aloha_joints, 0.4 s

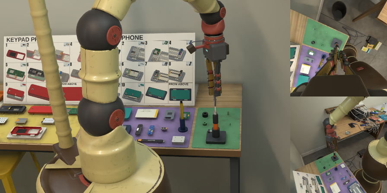R joints -19 9 27 99 -5 49 37, 518 147 201, -4 -9 -100, -24 -96 10, 7. Torso joints 255. Camera -351 -1052 1021, 39 78 -49, 87 -49 -10
[-0.331, 0.157, 0.472, 1.724, -0.095, 0.854, 0.645, 0.06, 0.255]

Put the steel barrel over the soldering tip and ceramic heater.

[-0.302, 0.136, 0.481, 1.746, -0.038, 0.816, 0.577, 0.00, 0.255]
